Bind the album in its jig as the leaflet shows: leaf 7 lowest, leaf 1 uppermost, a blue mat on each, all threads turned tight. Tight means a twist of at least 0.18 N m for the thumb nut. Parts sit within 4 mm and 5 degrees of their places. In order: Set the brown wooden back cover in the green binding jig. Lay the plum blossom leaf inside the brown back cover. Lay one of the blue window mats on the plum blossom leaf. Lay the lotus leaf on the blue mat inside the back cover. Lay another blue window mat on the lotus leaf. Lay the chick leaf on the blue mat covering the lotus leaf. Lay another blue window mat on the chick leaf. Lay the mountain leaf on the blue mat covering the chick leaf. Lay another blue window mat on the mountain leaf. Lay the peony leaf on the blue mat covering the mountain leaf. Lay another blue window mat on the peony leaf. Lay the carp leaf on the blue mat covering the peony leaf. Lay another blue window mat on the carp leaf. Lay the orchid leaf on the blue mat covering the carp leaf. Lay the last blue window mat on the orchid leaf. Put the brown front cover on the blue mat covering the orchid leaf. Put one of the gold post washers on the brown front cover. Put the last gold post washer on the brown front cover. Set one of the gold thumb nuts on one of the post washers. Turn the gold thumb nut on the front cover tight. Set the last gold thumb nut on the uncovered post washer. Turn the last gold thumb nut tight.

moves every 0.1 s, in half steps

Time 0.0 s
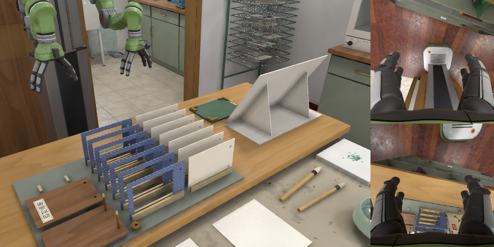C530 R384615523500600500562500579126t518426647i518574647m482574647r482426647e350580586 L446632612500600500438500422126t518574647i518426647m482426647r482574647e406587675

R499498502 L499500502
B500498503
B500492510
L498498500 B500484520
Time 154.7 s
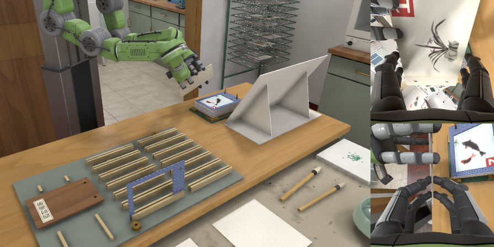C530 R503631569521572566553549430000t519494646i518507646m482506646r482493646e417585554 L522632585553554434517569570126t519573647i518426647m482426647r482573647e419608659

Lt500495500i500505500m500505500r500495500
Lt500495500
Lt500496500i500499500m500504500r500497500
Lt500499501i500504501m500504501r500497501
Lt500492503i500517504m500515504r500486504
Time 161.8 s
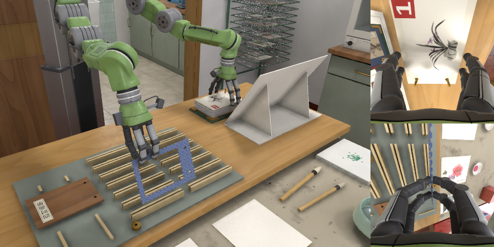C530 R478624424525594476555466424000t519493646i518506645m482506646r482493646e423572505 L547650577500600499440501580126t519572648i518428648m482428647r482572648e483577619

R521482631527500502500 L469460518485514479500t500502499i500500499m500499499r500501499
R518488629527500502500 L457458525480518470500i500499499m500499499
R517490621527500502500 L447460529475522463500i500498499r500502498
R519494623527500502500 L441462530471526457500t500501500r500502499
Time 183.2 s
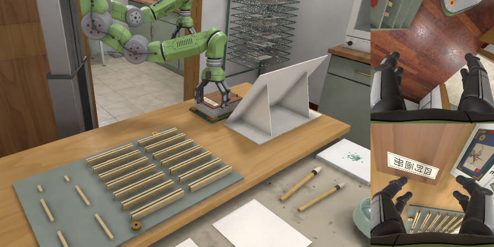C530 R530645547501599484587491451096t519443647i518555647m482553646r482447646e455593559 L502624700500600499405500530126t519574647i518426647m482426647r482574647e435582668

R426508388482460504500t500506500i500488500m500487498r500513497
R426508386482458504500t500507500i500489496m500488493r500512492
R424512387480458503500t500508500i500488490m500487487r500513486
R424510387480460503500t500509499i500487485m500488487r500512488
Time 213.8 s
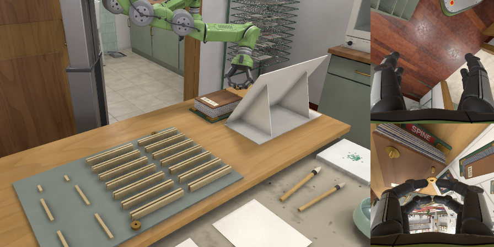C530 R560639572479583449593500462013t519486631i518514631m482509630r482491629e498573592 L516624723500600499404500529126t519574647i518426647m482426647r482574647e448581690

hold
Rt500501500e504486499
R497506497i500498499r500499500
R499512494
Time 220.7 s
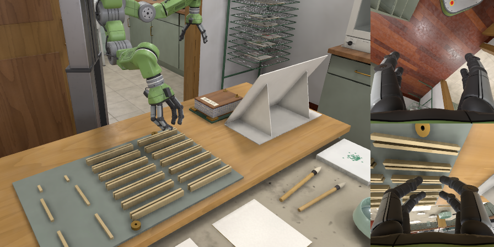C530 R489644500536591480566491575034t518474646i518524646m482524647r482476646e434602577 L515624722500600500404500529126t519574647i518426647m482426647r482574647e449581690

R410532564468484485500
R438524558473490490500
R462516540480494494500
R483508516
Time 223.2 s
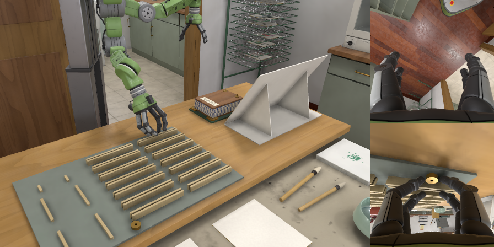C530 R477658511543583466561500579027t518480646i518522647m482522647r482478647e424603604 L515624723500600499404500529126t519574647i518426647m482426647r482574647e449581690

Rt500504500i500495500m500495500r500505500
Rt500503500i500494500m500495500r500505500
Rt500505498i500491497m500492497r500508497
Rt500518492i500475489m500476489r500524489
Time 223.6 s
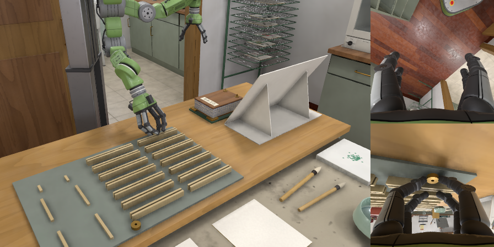C530 R477658511543583466561500579021t518483646i518519647m482514645r482486645e424603604 L515624723500600499404500529126t519574647i518426647m482426647r482574647e449581690

Rt500528485i500462478m500465479r500535479
Rt500523489i500469484m500479488r500521488
R498498500t500515494i500478490m500492496r500508496
R498492500t500510497i500484494m500498500r500502500
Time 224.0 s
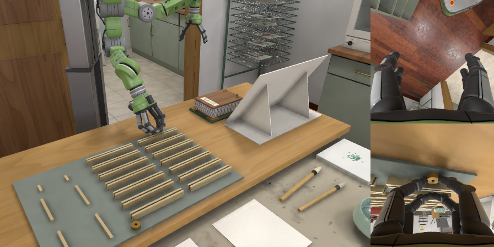C530 R477658511543583466561500579019t518484646i518519646m482506642r482494641e424603604 L515624723500600500404500529126t519574647i518426647m482426647r482574647e449581690

R498482499
R501472498502498500500i500485494
R514460489507498503500t500510496i500486495m500498499r500502499
R532450478514496505500t500509496i500487495m500499499r500501499
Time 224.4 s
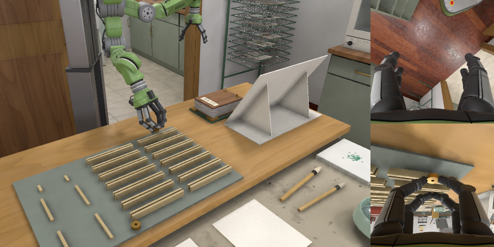C530 R479652510543585469560499580019t518484646i518519646m482507643r482493642e424603602 L515624723500600499404500529126t519574647i518426647m482426647r482574647e449581690

R562448465525492510500
R587452461532490515500i500488496m500499500
R607454473531492517500t500511495i500484493m500496498r500504498
R613458498526494516500t500514494i500479491m500491496r500509496
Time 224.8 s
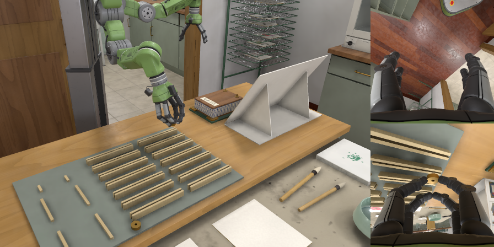C530 R498642504534593489556489582019t518484646i518519646m482506642r482493642e434602577 L515624722500600500404500529126t519574647i518426647m482426647r482574647e449581690

R607464536515496513500t500517493i500475489m500488494r500512494
R598470567506500509500t500520491i500471487m500484492r500515492
R588478592499504506500t500522489i500468484m500482490r500517490
R578482603494504501500t500520490i500469485m500484491r500516491
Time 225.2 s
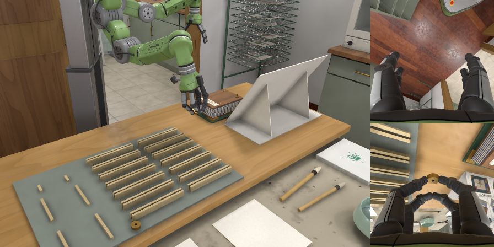C530 R518637519527596492558490581018t518485646i518519646m482505642r482494641e443598571 L516624722500600500404500529126t519574647i518426647m482426647r482574647e449581690

R571486609492504500500t500519491i500471486m500485492r500515492
R568488611489506498500
R566492612489506496500t500513495i500479492m500493497r500507497
R564494614489506496500t500511495i500482493m500496498r500504498
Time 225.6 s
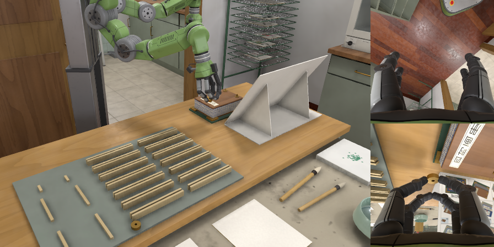C530 R532635542528595483561496579019t518485646i518519646m482505642r482494642e445598576 L515624723500600500404500529126t519574647i518426647m482426647r482574647e449581690

R562492615491506496500t500509497i500485495m500499500r500501500
R559492618490504494500t500508497i500487496m500501500r500499500
R557494618490504492500t500511496i500484494m500497498r500503498
R555496619490504492500t500509496i500486495m500499499r500502499
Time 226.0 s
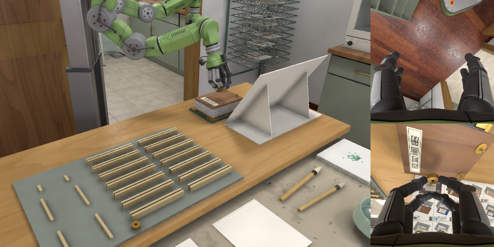C530 R545634566530592474564501577019t518484646i518519646m482506642r482493642e450597581 L516624723500600500404500529126t519574647i518426647m482426647r482574647e449581690

R554496617492504492500t500510496m500498499
R554496617491502490500t500512495i500482493m500495498r500505498
R554496617493502489500t500515494i500478491m500491496r500510496
R554496617493502489500t500517492i500474488m500488494r500512494
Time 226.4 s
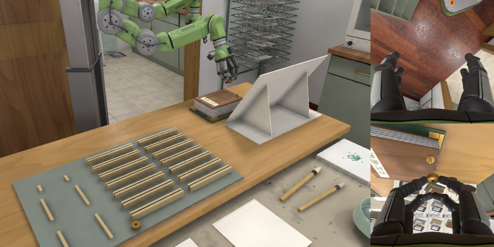C530 R557633591535588467566501575019t518485646i518519646m482506642r482494642e461594589 L516624723500600500404500529126t519574647i518426647m482426647r482574647e448581690

R553496613493502489500t500519491i500472486m500486492r500514492
R547496602493502489500t500520490i500470485m500484491r500515491
R535496576496502493500t500519491i500471486m500485492r500515492
R521496546499500494500
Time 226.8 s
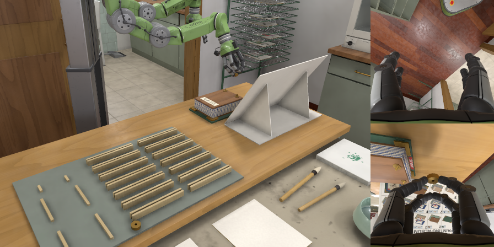C530 R566633610540584462568501573018t518485646i518519646m482505642r482495641e471589600 L516625723500600499404500529126t519574647i518426647m482426647r482574647e448581690

R509498520t500520491i500470486m500484492r500515492
Rt500514494i500478491m500492496r500508497
Rt500508497i500487495m500500501r500500501
hold
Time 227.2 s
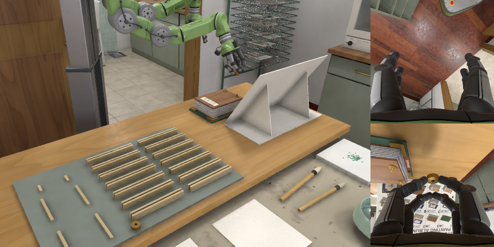C530 R567633612541583462567500574019t518484646i518519646m482507643r482494643e473588601 L515624723500600500404500529126t519574647i518426647m482426647r482574647e448581690

hold
R498498499i500487496m500499499r500501499
B498497500
Rt500508497i500488496m500500499r500500499 B491487501
Ri500487496 B482473501
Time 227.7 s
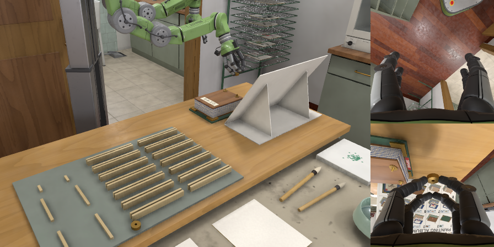C530 R566633611541583462567501574020t518484646i518520646m482507643r482493642e471588599 L515625722499600499404500529126t519574647i518426647m482426647r482574647e447581688

Rm500499500r500501500 B474462502
Rt500509496i500485494m500497499r500502499 B471458501
Rr500503499 B472460501
Ri500485495 B478468501
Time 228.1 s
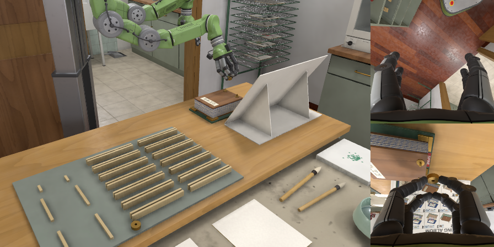C530 R555632592541583463567500574019t518484646i518519646m482507642r482493642e460589582 L503623703500600500404500529126t519574647i518426647m482426647r482574647e436581671

B488483501
Rt500510497i500485495m500497499r500503499
Rt500510496
hold
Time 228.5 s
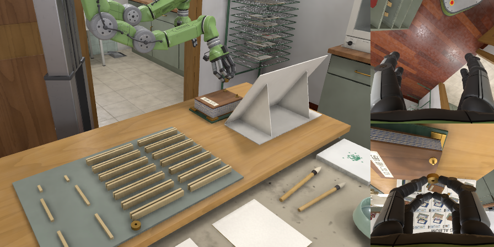C530 R552633589541583463567500574019t518484646i518519646m482507642r482493642e458588579 L500624700500600500404500529126t519574647i518426647m482426647r482574647e434581667

Rt500510496
hold
hold
Rt500509497i500486495m500498499r500502499
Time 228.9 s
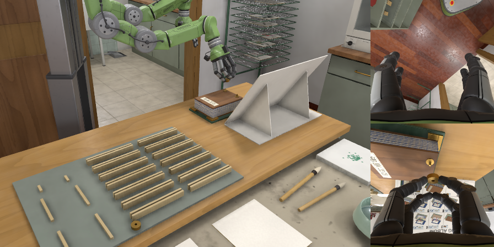C530 R553633589541583463567500574019t518484646i518519646m482507643r482493642e458589578 L500624700500600500404500529126t519574647i518426647m482426647r482574647e433581667

hold
hold
Rm500499499r500501499
Ri500487496r500501500
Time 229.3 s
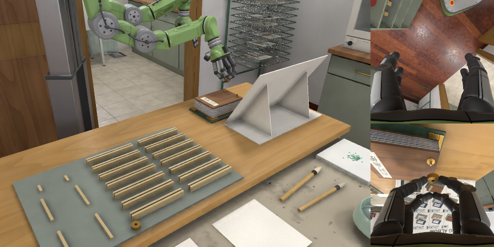C530 R553633590541583463567500574020t518484646i518519646m482507642r482493642e458588578 L501625701500600499404500529126t519574647i518426647m482426647r482574647e434581667

Rt500509497
hold
hold
hold
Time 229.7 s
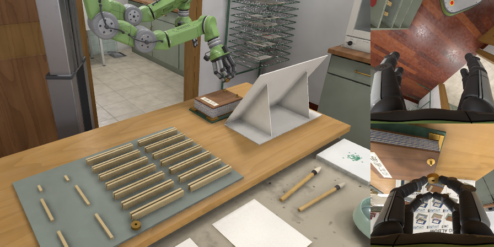C530 R552633589541583463567500574020t518484646i518520647m482507642r482493643e458588578 L500624700500600500404500529126t519574647i518426647m482426647r482574647e434581667

R498506499t500508497m500499500r500500499
R497514497t500507497i500488496m500500501
R497524495r500499500
R494530493
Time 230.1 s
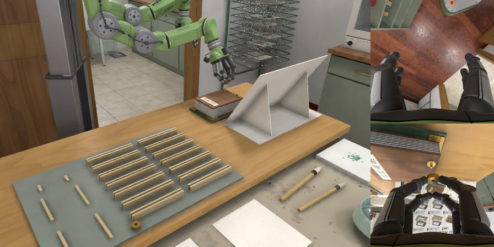C530 R553636589541583463567500574020t518484646i518520647m482508643r482492642e458589578 L501625701500600499404500529126t519574647i518426647m482426647r482574647e434581667

R494528493t500508497m500499499r500501500
R495522495
R498516499
R498514499
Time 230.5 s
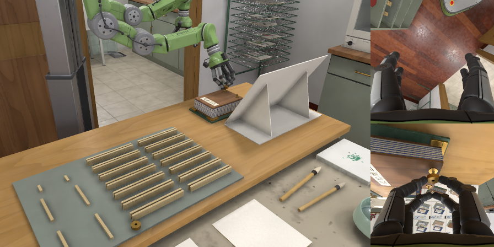C530 R552641588541583463567500574020t518484646i518520647m482507643r482493642e457591577 L500624700500600499404500529126t519574647i518426647m482426647r482574647e434581667

R498508500i500487496
R498504499
R498500499
hold
hold
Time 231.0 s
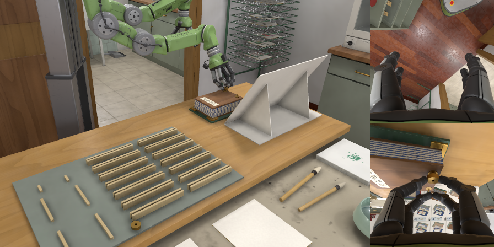C530 R552642589541583463567500574020t518484646i518520647m482507643r482493642e457591577 L500624700500600499404500529126t519574647i518426647m482426647r482574647e434581667

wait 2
Rt500504499i500493498
Rt500501500i500499500r500501500
Rt500499500i500501500m500501500r500499500
Rt500498500i500502500m500502500r500498500
R500500498m500503500r500497500
Rt500497499i500502499m500504500r500496500
